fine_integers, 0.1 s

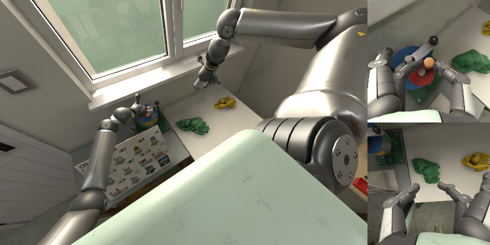R 500 -405 392, 25 0 -97, -1 -100 0, 37, tips 0 -28 145, 23 102 129, 0 26 146, -23 102 129. L 659 -123 238, 49 -58 -65, -76 -65 1, 21, tips 0 21 145, 23 -79 145, 0 -18 147, -23 -84 143. Base. Camera 114 -41 843, 46 -30 -84, -54 -84 0
49985,-40486,39153,31130,-176,4027,3703,0,-2827,14494,2303,10240,12888,0,2647,14642,-2303,10249,12927,65870,-12262,23846,23410,-10647,10686,2087,0,2053,14485,2303,-7874,14495,0,-1804,14717,-2303,-8372,14335,0,0,0

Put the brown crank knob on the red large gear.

49972,-40493,39159,31129,-178,4026,3698,0,-2819,14502,2303,10247,12880,0,2686,14613,-2303,10194,12964,65902,-12311,23932,23410,-10646,10694,3029,0,2653,14485,2303,-8674,14095,0,-2504,14717,-2303,-8971,13935,0,6,-5
